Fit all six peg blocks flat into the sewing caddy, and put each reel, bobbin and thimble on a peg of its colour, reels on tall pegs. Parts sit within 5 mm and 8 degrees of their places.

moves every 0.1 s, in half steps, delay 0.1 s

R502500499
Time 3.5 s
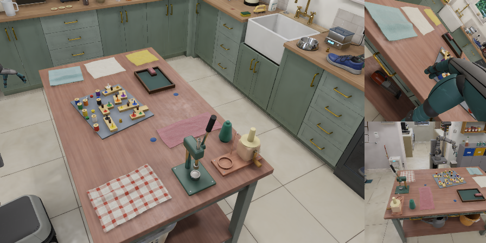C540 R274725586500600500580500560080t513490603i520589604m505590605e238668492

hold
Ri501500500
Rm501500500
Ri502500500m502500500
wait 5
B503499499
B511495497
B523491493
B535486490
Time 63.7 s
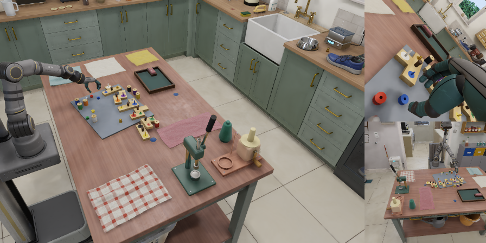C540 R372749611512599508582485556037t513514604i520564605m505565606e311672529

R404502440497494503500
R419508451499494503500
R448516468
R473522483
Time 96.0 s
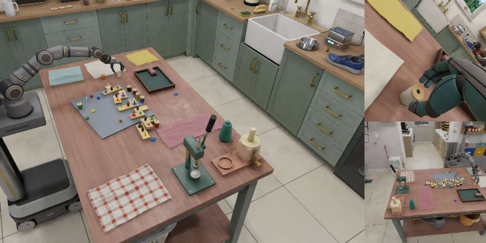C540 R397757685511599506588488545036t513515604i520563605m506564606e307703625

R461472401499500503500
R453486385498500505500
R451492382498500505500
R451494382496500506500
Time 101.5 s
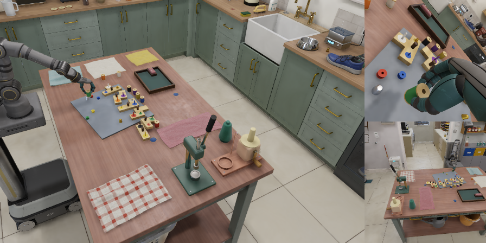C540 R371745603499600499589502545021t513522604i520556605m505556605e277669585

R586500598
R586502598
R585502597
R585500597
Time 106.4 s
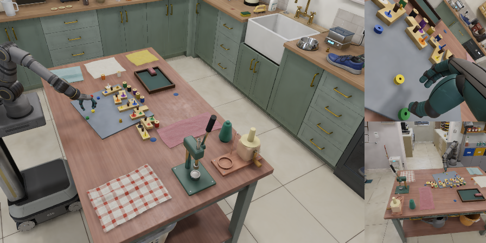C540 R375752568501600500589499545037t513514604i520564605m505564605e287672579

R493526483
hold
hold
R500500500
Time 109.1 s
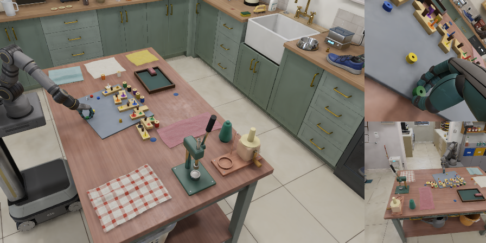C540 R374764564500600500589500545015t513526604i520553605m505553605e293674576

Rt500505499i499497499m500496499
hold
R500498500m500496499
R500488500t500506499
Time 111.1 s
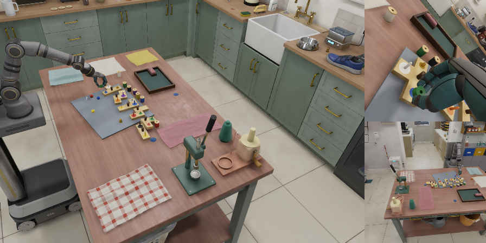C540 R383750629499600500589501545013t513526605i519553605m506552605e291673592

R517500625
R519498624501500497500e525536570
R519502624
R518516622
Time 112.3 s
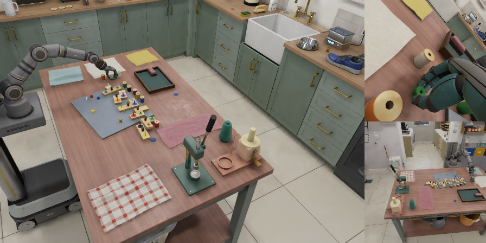C540 R389766673500600500589500545013t513526605i519553605m506552605e304693619

R501504497
hold
hold
R501498497t500503499i500499500m500498499
R502496499t500499500i500499500m500499500
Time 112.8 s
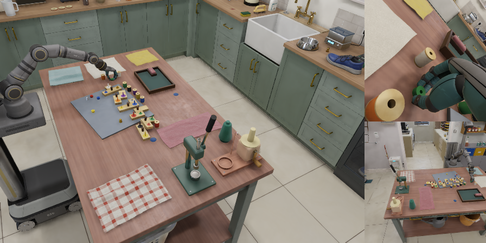C540 R389767673500600500589500545013t513526605i519553605m506552605e304693619

Ri500501500m500501500
Rt500498500i500502500m500502500
Rt500498500i500503500m500503500
R499496498t500497500i500503500m500503500
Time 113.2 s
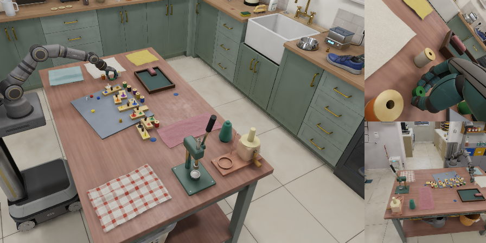C540 R389766673500600500589500545017t513524605i520554605m506553605e304693619

R499490498t500494500i500506500m500507500
R499478498t500495500
R500456496t500497500
R499434487
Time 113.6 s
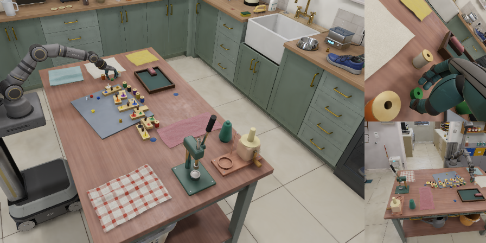C540 R389764673500600500589500545028t513519605i520560605m506560605e304693619

R495424463
R488428434
R483452406
R481476391
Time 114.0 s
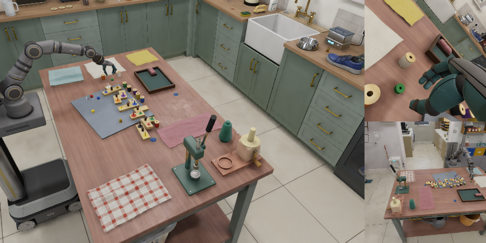C540 R387751665501600500589499545029t513518605i520560605m506561605e300686614

R480494383
R479498381
R479498381
R479500381499500503500
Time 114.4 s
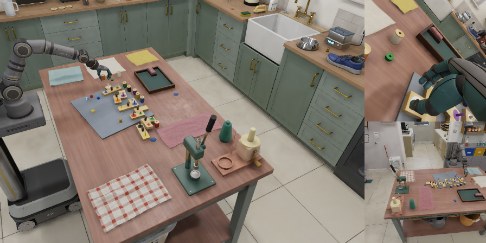C540 R384749644501600500589499545029t513518605i520560605m506561605e294677602

R478502384
R479504385
R483514401
R487526421
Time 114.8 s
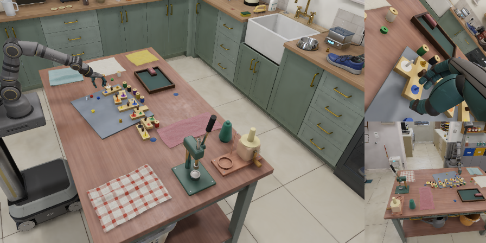C540 R380750622500600500589500545029t513518605i520560605m506561605e288672592

R493532451
R496532476
hold
R502510499
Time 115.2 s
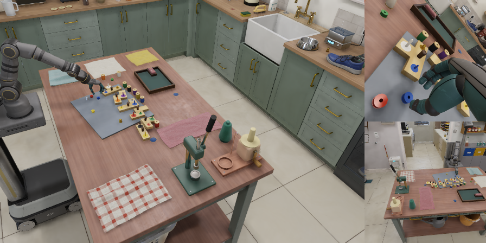C540 R378755614500600500589500545029t513518605i520560605m506561605e288672588

R502502499
hold
hold
R500506500
R501516502
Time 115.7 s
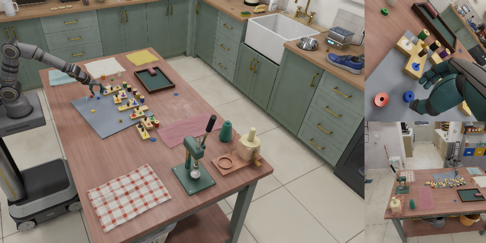C540 R378756614500600500589500545029t513518605i520560605m506561605e288672588

R501528502
R502534499
R500532500
R502526499499500498500
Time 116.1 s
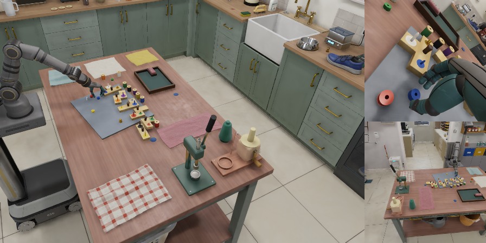C540 R378761614499600500589501545029t513518605i520560605m506561605e290673588

hold
R500506500
hold
hold
hold
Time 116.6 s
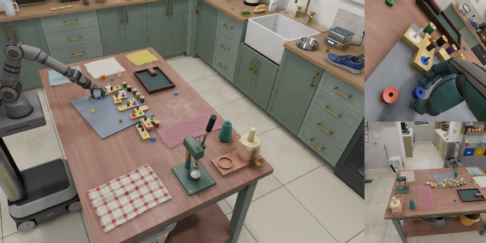C540 R378764614500600500589500545029t513518605i520560605m506561605e292674588

R502502499t500507500i500496500m500494500
R502504499
Rt500507500i500496500m500494500
R500502500i500496500m500496500
Rt500502499i501500500m500499499
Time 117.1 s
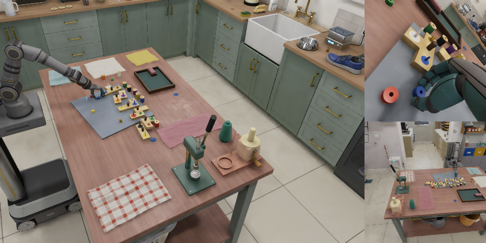C540 R378764614500600500589500545019t513524605i520557605m506555606e292674588

Rt500506499i500498500m500497499
Rt501508498i500497500m499496499
hold
Ri500497499m500496499
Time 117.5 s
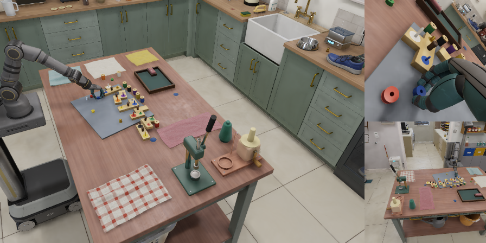C540 R378764614500600500589500545015t513527604i520555605m506553605e292674588

Rt500504499i500499499
Rt500503499m500498499
R502498499t500504499m500497499
R502490499
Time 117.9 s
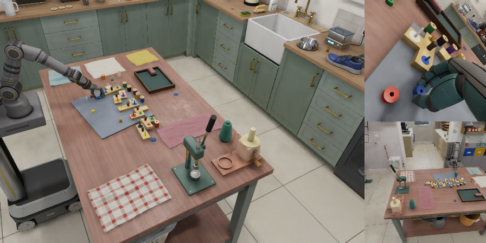C540 R378764614500600500589500545014t513527604i520554605m505553605e292674588

R500474500
R502454506
R505438517
R517436545
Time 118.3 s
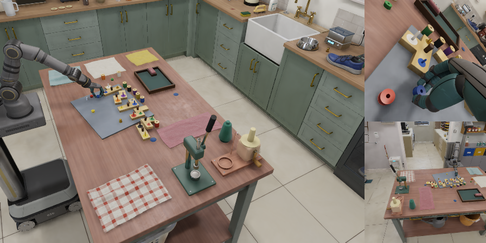C540 R378760614500600500589500545014t513527604i520554605m506553605e290673588

R526446574
R536468598
R540486607
R540498611
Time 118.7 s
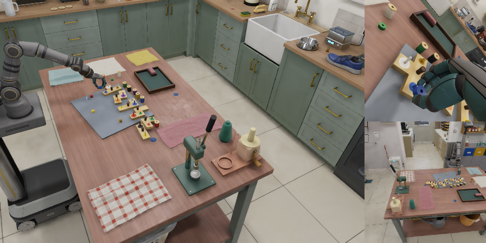C540 R382750626500600499589500545014t513527604i520554605m506553605e290673593

R540500611t499505499
R540500611502500499500i499498500m500496499
R539504609t499506498m500496498
R537522604m500495498
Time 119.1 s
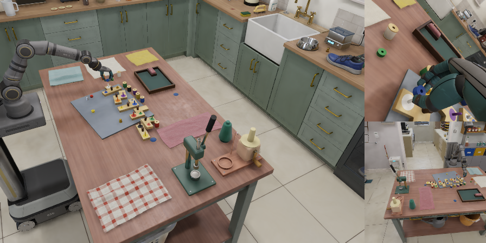C540 R389750646500600499589501545014t513527604i520554605m506553605e299680603

R534542592
R522560564
R513568536
R505558511
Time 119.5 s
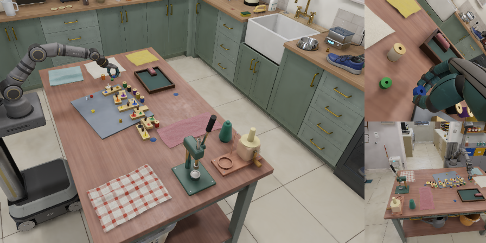C540 R395757664500600499589501545013t512527604i520554605m506553605e306691614

R503544501t500504500m500497499
R502528499
R499518498t500504499i500499500
hold
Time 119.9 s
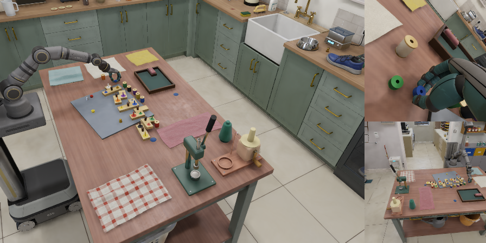C540 R396766665500600500589500545014t512526605i520554605m506553605e308694616

R499502498
hold
hold
R502498499t500502500m500498500
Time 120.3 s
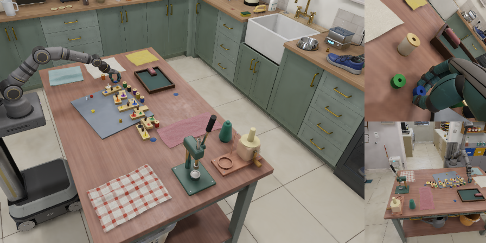C540 R396767665500600500589500545014t512527604i520554605m506553605e308695616

R502496499t500501500i500501500m500500501
Rt500499500m500501500
Rt500499500i500502500m500502500
Rt500498500i500503500m500502499
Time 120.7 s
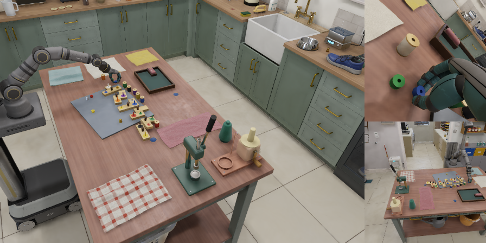C540 R396766665500600500589500545016t512525605i520555605m506554606e308695616

R499496498t500497500i500503500m500503500
R499488498t500493500i500505500m500506500
R499476498i500503500
R501454493
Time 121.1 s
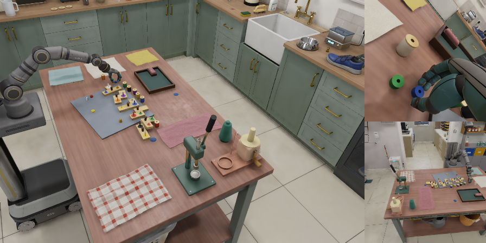C540 R396765665500600500589500545025t512521605i520559605m506558606e308694615

R506436482500502500500
R513430453502504499500
R518440423501508497500
R524462397501510497500
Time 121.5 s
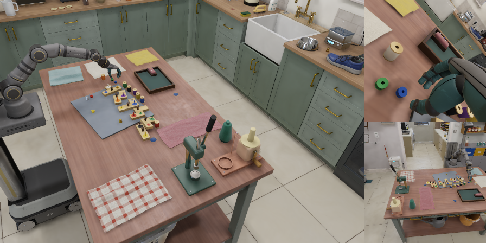C540 R397754660500600500590499544029t512518605i520560605m506561606e307691613

R526482385501512497500t501500500
R528496380501512497500
R528500380500512496500
R530500379500512496500
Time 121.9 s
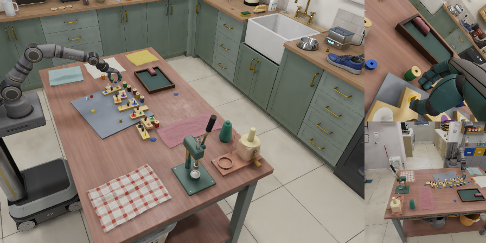C540 R402751640503600501593497537029t513518605i520560605m506561606e306685604

R529498382500512496500e504492464
R528498380501512497500
R529500382501512497500
R528500380500512496500
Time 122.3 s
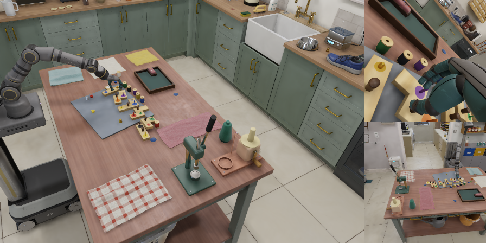C540 R408751618505600502595495530029t513518605i520560605m506561606e307683596

R529500382500512496500
R529498382500512496500
R529498382500512496500
R528500380500512496500
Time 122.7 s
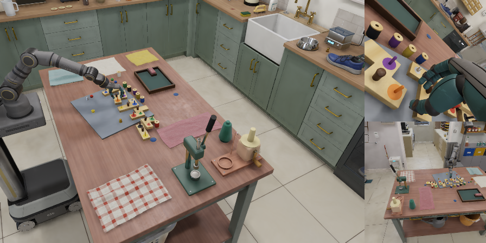C540 R413751596508600502597492523029t513518605i520560605m506561606e309684588

R529500382500512496500
R529500382501512497500
R528500385501510497500
R524508397501508497500
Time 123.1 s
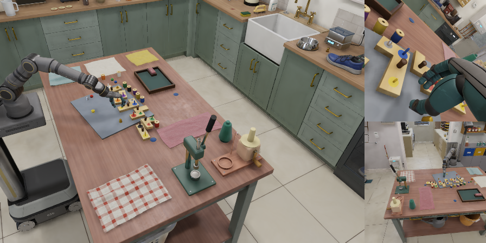C540 R419751574510599502598490515029t513518605i520560605m506561606e313688580

R521516415
R514524444
R506526472
R501518493
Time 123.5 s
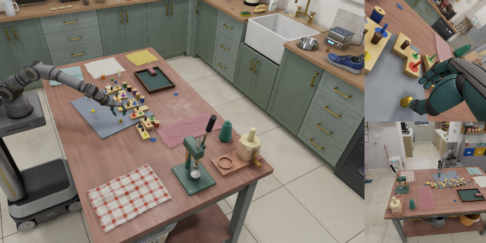C540 R422754560511599502599489513029t513518605i520560605m506561606e317694572

R500508500
hold
hold
R501506502t500501500i500499500m499499500
R501514502499502498500t500505499i500497499m499497499
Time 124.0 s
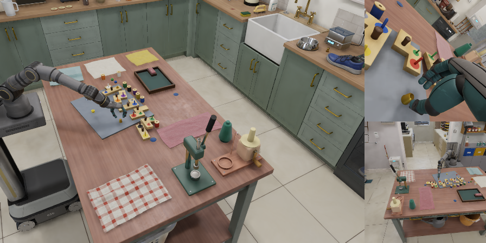C540 R423756559511599502599489513029t513518605i520560605m506561606e318695572

R501524502t500502500i500498500m500498500
R500530500t500504499i500498500m500497499
R500528500t500506499i500497500m500497499
R500522500t500499500i501500500m500500499
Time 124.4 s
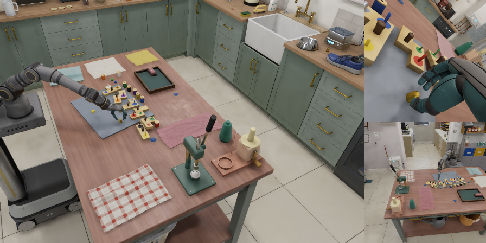C540 R423760559512599501599488512023t513522604i520558605m505558605e318696571

R500512500i500501500m500501500
hold
Rm500501501
hold
hold
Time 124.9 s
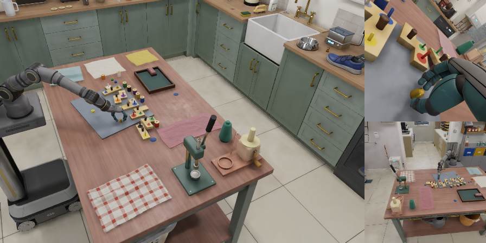C540 R423763559512599501599488512025t513520604i520558605m505558605e319696571

R500502500t500504500i500495500m500495500
R500504500
Rt500504500i500495500m500495500
Rt500504500i500496500m500495500
Ri500497500
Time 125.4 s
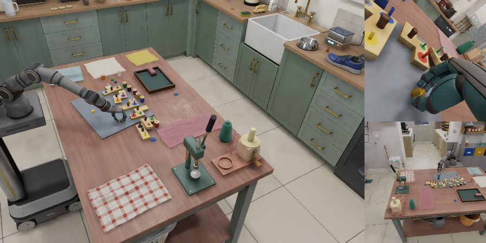C540 R423763559512599501599488512016t513524604i520553605m505553605e319697571

Rt500503500m500498500
Rm500498499
Rt500505498i500497499m500497498
hold
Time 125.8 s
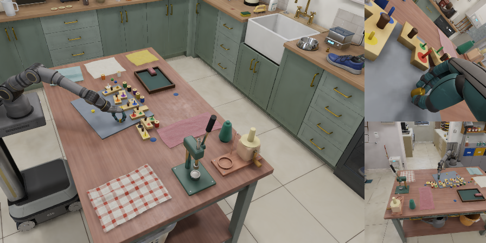C540 R423763559512599501599488512012t513526604i520551605m505551605e319697571

Rt500506498i499496499m500496499
hold
hold
R500490500m500498499
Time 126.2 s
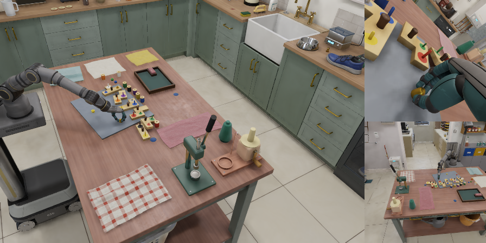C540 R423763559512599501599488512010t513527604i520550605m506549605e319697571

R502480504
R504472516
R511470532
R519478557
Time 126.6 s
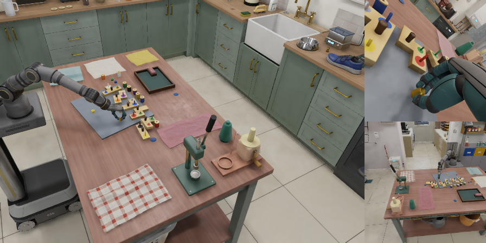C540 R423760561512599501599488512010t513527604i520550605m506549605e319696571

R526488574
R524504574
R520514559
R513522536
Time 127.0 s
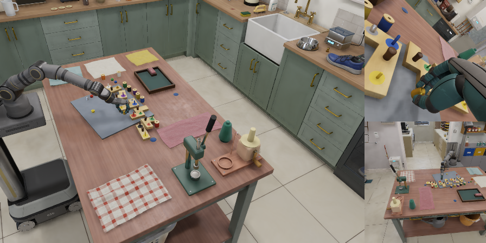C540 R427758573512599501599488512010t513527604i520550605m506549605e320697578

R506524515
R502522504502500499500
R499516498
R499510498
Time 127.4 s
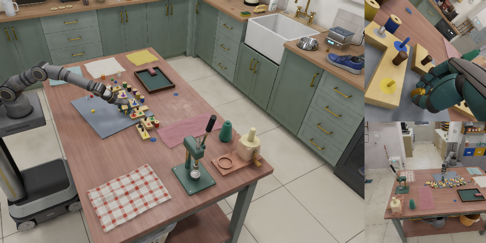C540 R428763576512599502599488512010t513527604i520550605m506549605e322699580

R500504500
hold
hold
R500498500t501503500i500498500m500499500
R500496500t501500500i500500501m500499500
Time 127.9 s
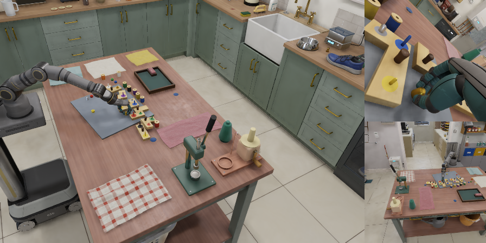C540 R428763576512599502599488512010t513527604i520550605m506549605e322699579

Rt500499500i500501500m500501500
Rt500498500i500502500m500502500
Rt500498500i500503499m500503500
R500496500t500497500i500503500m500503500
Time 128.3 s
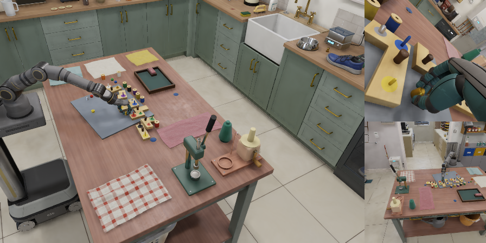C540 R428763576512599502599488512013t513525604i520551606m506550605e322699579

R500488500t500494500i500508500m500508500
R496476502
R479460502m500506500
R454452504499500503500
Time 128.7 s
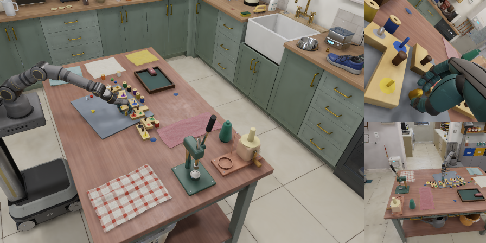C540 R428761576512599502599488512024t513521604i520558606m506557605e322699580

R421458507498500505500
R394472511498500510500
R379484511498500512500
R373490512500500511500
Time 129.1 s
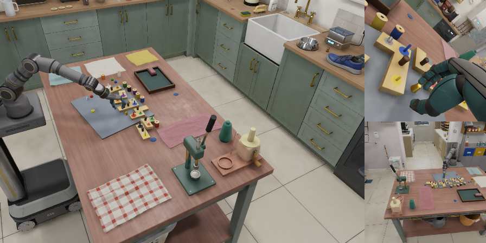C540 R416754577510599501599490512028t513519604i520560606m506560605e311686581

R373492512500500511500
R375492513498500512500
R386500513498498512500
R402508510499498509500
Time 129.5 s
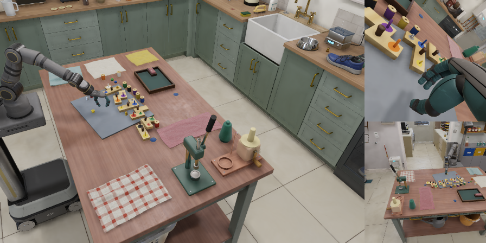C540 R392752579504600500599496512028t513519604i520560606m506560605e294674582

R435520505500500506500
R467526503
R489520500
hold
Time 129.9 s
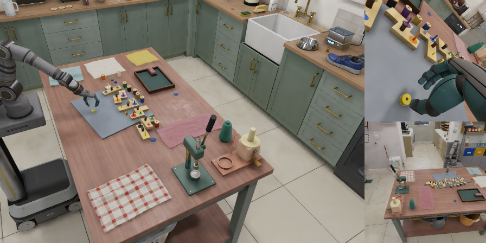C540 R378755580501600500599499512028t513519604i520560606m506560605e284671583

hold
hold
hold
R503508501
R503516501
